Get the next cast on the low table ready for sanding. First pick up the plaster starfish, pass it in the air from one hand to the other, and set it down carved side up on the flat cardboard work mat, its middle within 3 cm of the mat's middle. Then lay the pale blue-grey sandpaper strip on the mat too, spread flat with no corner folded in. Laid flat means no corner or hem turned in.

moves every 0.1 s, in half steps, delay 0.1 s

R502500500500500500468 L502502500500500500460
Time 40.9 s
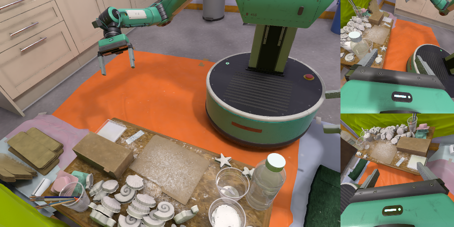C545 R438606419511561421401516499110e480601537 L583599338423545545547494588110e683619372

R508502493498496502500 L492510501500498500460
R517506485498490506500 L476526504498496498462
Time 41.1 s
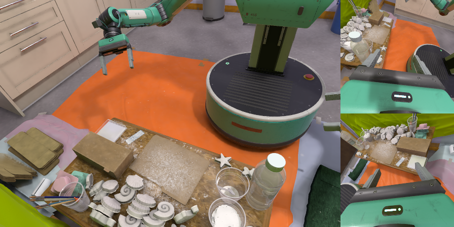C545 R438606419511561421401516499089e480601537 L583600338423545545547494588085e683619372

R528510470497484508500 L456546505496494494500
R539512457495476512500 L438562507495490492500
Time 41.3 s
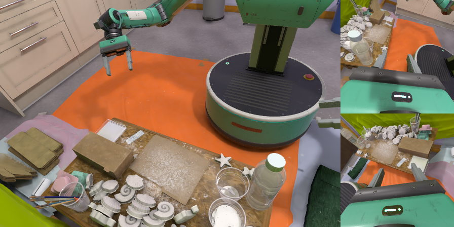C545 R441607416513561422401514494078e479601536 L579603339423546543546494589058e681620372

R548514450493470517500 L426572508493488492500
R552516448491470517500 L424578508493488490500
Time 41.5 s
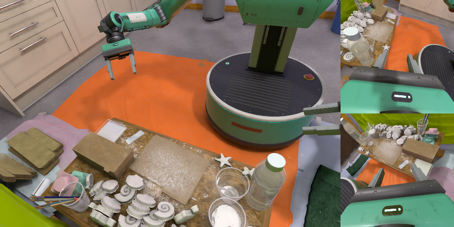C545 R445609411518560422402508484078e478602534 L572610339422550539542494591058e678622373

R552516446491470517500 L422578508493486490500
R552516446493468517500 L422578508493486490500
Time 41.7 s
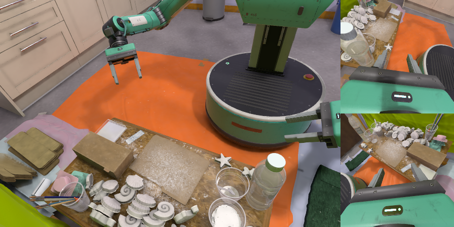C545 R451610405523558422404501473078e476602530 L563619340423553534538495592058e674624375

R550516446493468517500 L422578508491488491500
R552518446491468517500e486516447 L422580506491488491500
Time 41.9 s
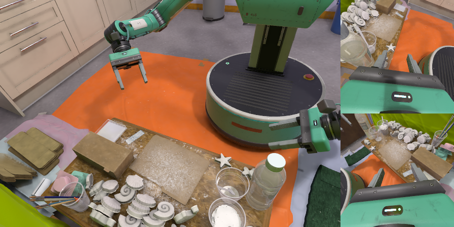C545 R457612399529558424408494461078e474603526 L555627341423557530533496594058e669627377

R552518446491468517500e490520443 L428574505493486492500
R552516446493468517500e488516441 L436566507493488492500
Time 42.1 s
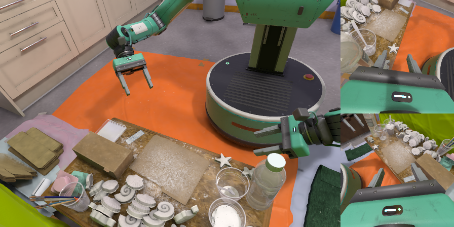C545 R462614393534558426414487450078e472605520 L546636342424560525529498596058e663629378

R550516448493470517500e488514441 L450550506496492494500
R550518448493470517500e489514439 L466534503498494496500
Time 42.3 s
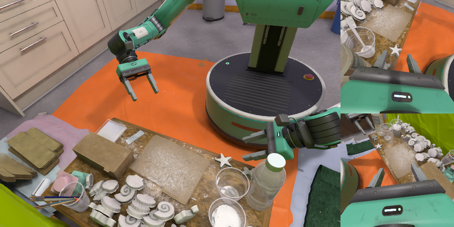C545 R468616387539558429422481441078e471607514 L540642343425563520526499597058e658630380

R550516450493470517500e493514436 L482520499498496498500
R547516452493470515500 L490510501
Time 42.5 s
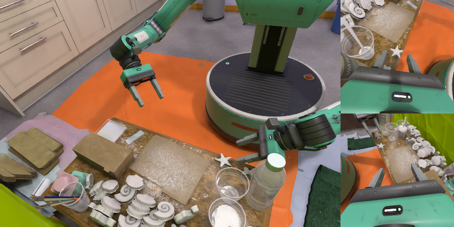C545 R473618381544559432430475433078e470609507 L536646343425564519524499597058e654631381

R539514459493476513500 L496506500498498500500
R528510470495484510500
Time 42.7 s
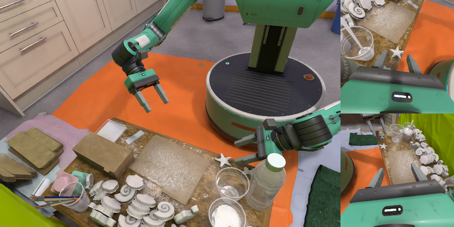C545 R478619376548560436440469426078e470610501 L535646343425564518523500597058e653631382

R517504485498490506500
R508502495500496502500
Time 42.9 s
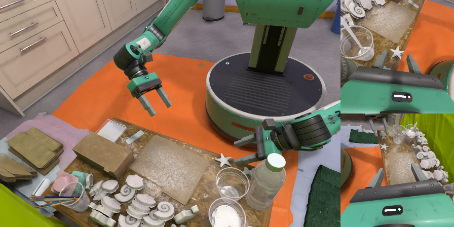C545 R480620373549560437445466424078e470611497 L535646343425564517523500597058e653631382

hold
hold
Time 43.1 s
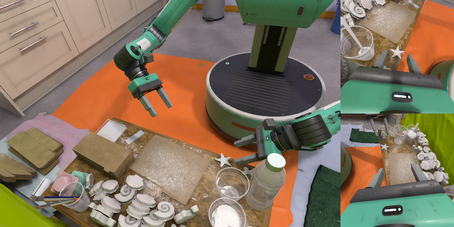C545 R481620373550561438446466423078e470611495 L535646343425564517523500597058e653631382

L500504502
L496520504
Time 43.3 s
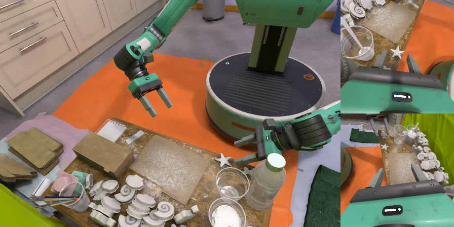C545 R481620373550561438445466423078e470611495 L535646343425564517523500597058e653631382

L492536507
L486550507502500500500
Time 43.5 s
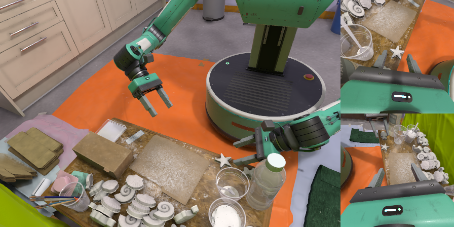C545 R481620373550561438445466423078e470611495 L535649344425564517523500597058e653632383

L483556507
L486546505
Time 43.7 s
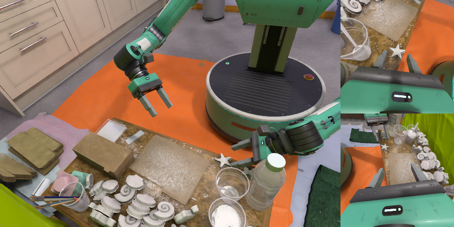C545 R481620373550561438445466423078e470611495 L533655345425564518523499597058e652632384

L492530503
L494516502
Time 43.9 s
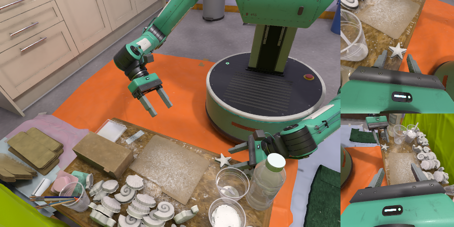C545 R481620373550561438445466423078e470611496 L532659345425564518523499597058e650633385

L496510502
hold
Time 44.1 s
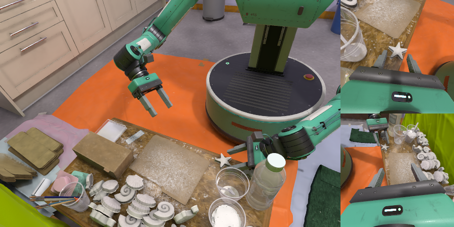C545 R481620373550561438445466423078e470611496 L531661345425564518523499597058e650633386

hold
L502500500500498500460
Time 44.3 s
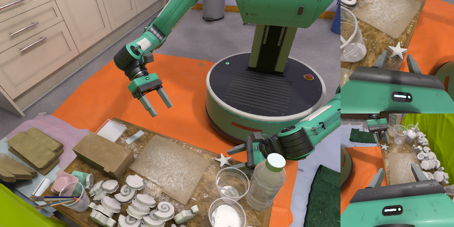C545 R481620373550561438445466423078e470611496 L531661345425564518523500597058e649633386

L502500500500500500460
L502500500500500500460
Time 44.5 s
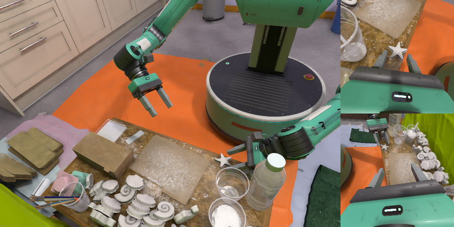C545 R481620373550561438445466423078e470611496 L531661345425564517522499597045e649633386

L500502500500500500465
L500502500
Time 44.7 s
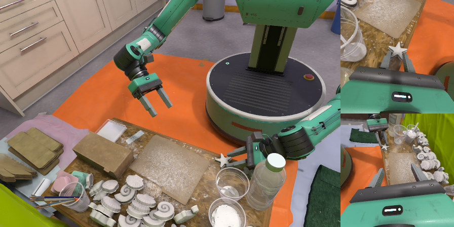C545 R481620373550561438445466423078e470611496 L531661345426564518523499597034e649633386

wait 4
L502502500
hold
hold
R504504498 L502484500
R506508494 L500462500
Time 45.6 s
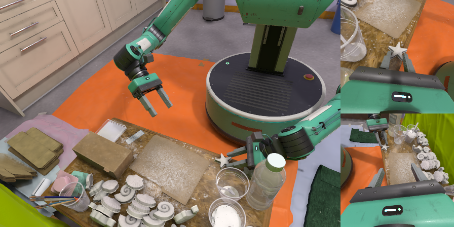C545 R481620373550560438445466423078e470611496 L531661345425564518523499597034e649633386

R509510489 L496436502498502500500
R511512489 L488422507496504502500
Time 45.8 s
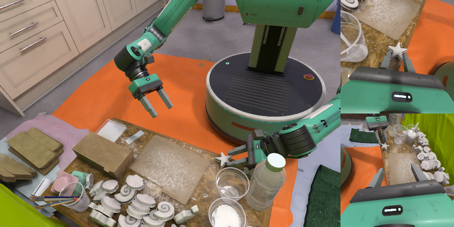C545 R481621372550560438445466423078e470612495 L531657345426564518522499597034e650633385

R511514487 L463428513490512505500
R511512487 L436442523484520507500
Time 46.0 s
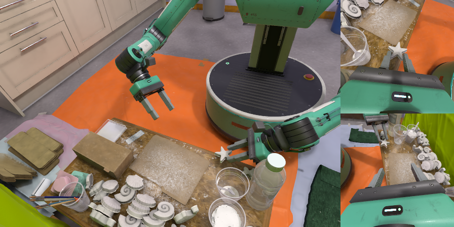C545 R482622371550561438445466423078e470612494 L530648346425564517524501597034e649632383

R509510489 L420458526481524509500
R509510491 L416470530479526512500
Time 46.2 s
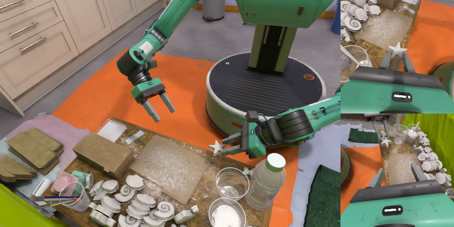C545 R483623369550560438445466423078e471613493 L523642348425564519531507595034e643630380

R508508493 L414474531479526512500
R506506494 L418474528479524510500
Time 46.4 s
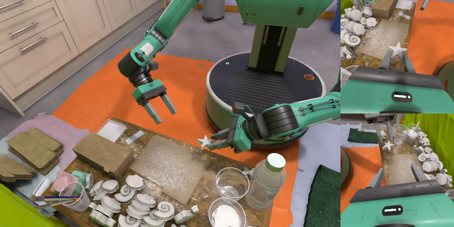C545 R484624368550560438445466423078e472614492 L514639351425562522540516590034e636629378

R504504496 L428478526483522507500
R504504498 L443484520486516507500
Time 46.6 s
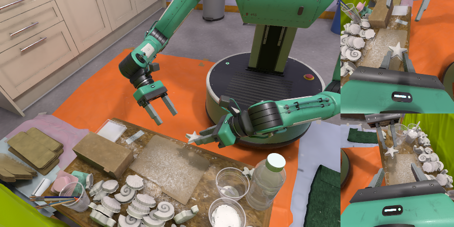C545 R485625367550561438445466423078e472614491 L504636354425561524547524585034e628626376

R504504498 L461488515490512507500
L477492510492508505500
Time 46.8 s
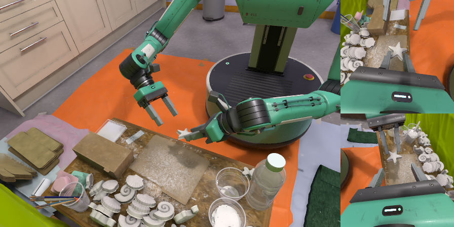C545 R485625367550560438445466423078e472614491 L498634357425561526552530580034e622624375

R502502498 L488496505
L494498502498502500500
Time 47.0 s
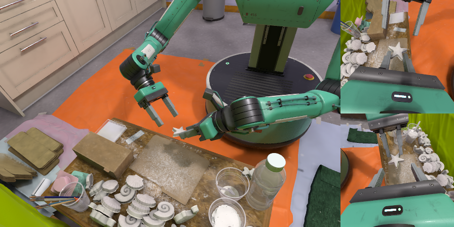C545 R485626367550560438445466423078e472614491 L495633358425560527554533577034e620623375

R504502500
L500500500
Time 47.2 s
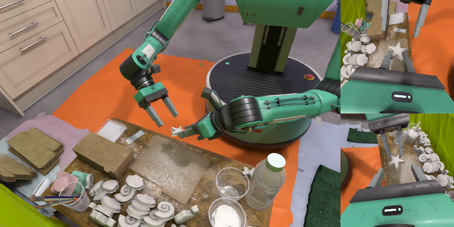C545 R485626367550560438445466423078e472614490 L494633358425561527555534577034e619623375

hold
hold
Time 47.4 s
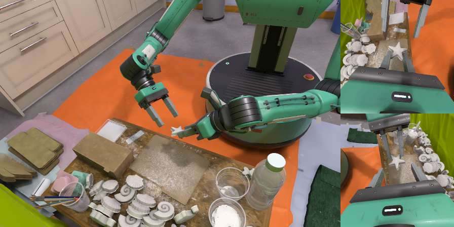C545 R486626367550560438445466423078e472614490 L494633358425561527555534576034e619623375

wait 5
R512508493
R521516482
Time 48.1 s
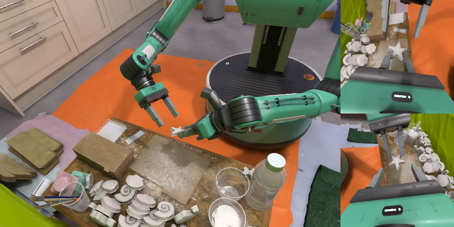C545 R485626367550560438445466423078e472614490 L494633358425561527555534577034e619623375

R524520476500498500500
R522520476
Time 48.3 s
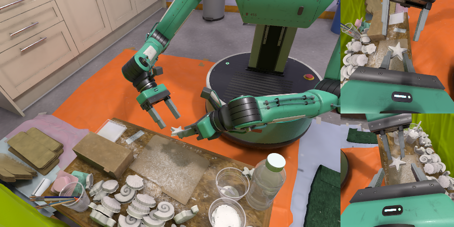C545 R488628365550561438445466423078e473615489 L494633358425561527555534577034e619623375

R517518483
R511512489
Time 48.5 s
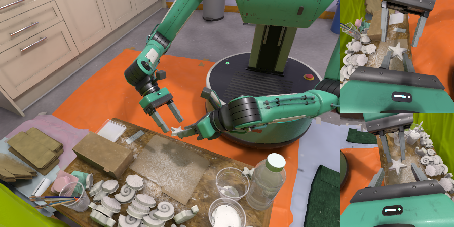C545 R490630362550560438446466423078e475617486 L494633358425561527555534577034e619623375

R508506493
R506504496
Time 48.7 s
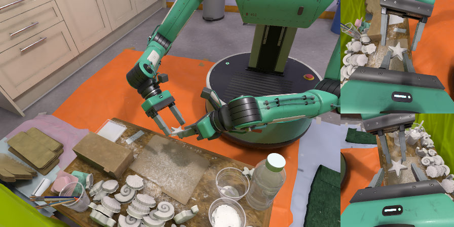C545 R491631361550560438446466423078e475617485 L494633358425561527555534577034e619623375

hold
R502502500
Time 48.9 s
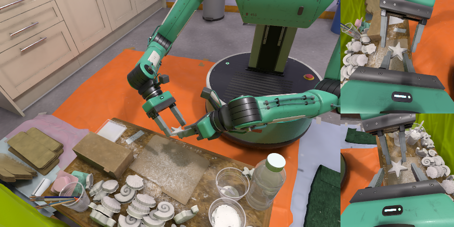C545 R492632360550560438446466423078e476617485 L494633358425561527555534577034e619623375

R500502500500500502460
R500502500500500500460
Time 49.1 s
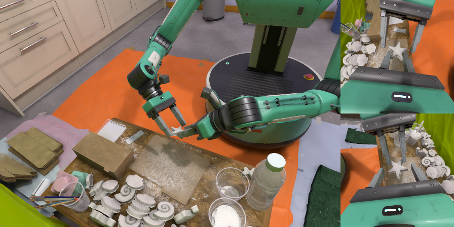C545 R492632360550560438446466423078e476617485 L494633358425561527555534577034e619623375

R500500500500500500460
R502500502500500500460
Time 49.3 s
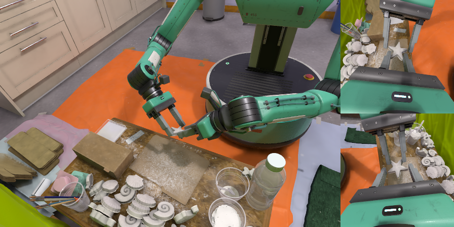C545 R492632360550560438446466423057e476617485 L494633358425561527555534577034e619623375

R502500502500500500490
R502502502500500500490
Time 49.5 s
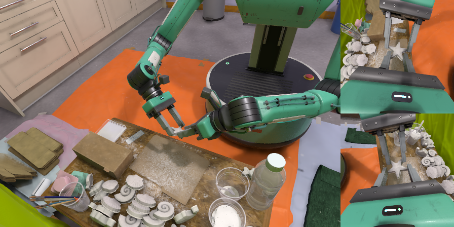C545 R492632360550561438446466423057e476617485 L494633358425561527555534576034e619623375

R502500500500500500490
hold
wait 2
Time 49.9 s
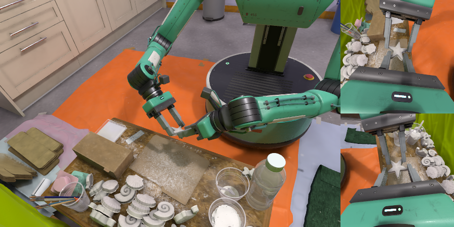C545 R492632360550560438446466423057e476617485 L494633358425561527555534576034e619623375

hold
L500500500500500500516
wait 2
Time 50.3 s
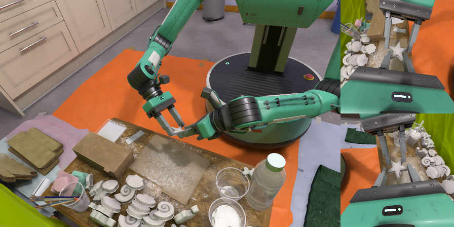C545 R492632360550560438446466423057e476617485 L494632358425561527555533576040e619623375

hold
R496506496504502498500 L508496499
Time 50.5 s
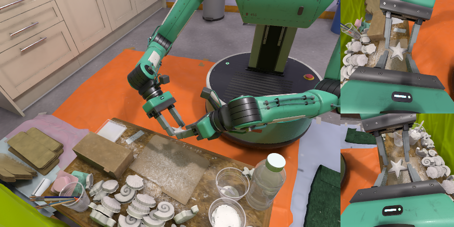C545 R492632360550560438446466423057e476617485 L494632358425561527555533576050e619622375

R487516489508504495500e502502478 L522486494
R476526478513508489500e503502464 L541474491
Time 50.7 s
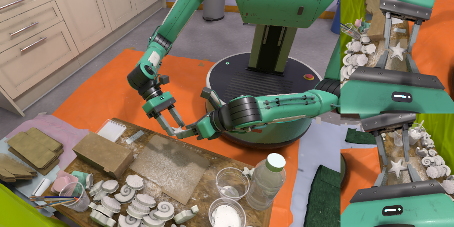C545 R491632360550561439445467423057e476617484 L494632358425561527555533576050e619623375

R465536465519512483500e500498448 L562466491
R459546459523514482500e499494438 L572468501
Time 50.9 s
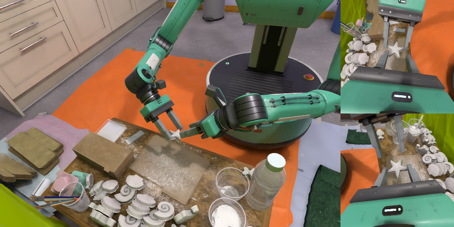C545 R489635358551562440442473423057e476618481 L498629357425561527555534576050e623623374

R457556461525514482500e501494436 L577480512e566512495
R463564467521512484500 L570488519
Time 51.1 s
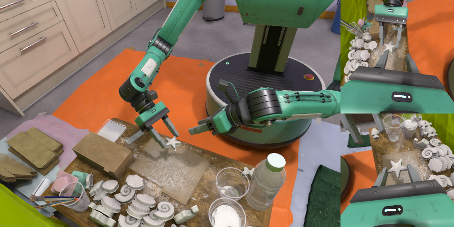C545 R484640353553563443437484424057e476617474 L506625357425561527555534577050e629624373

R474566476513510489500 L549494514
R485562487508506495500 L529496510
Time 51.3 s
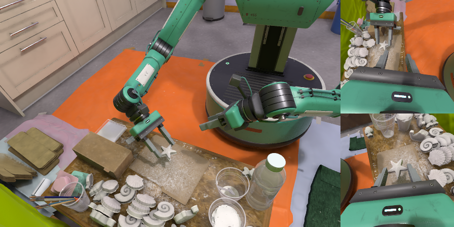C545 R480647349555564446433495426057e477617468 L514624358425561527555534577050e636626373

R494554494504504498500
R498534498502502500500
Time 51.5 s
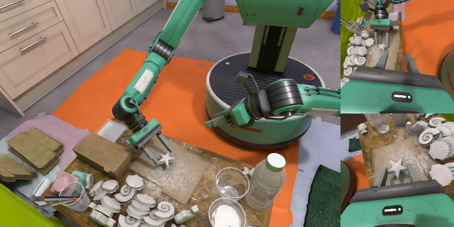C545 R478654347556564447431499427057e478617465 L517623359425561527555534577050e639627373

R500514500
hold
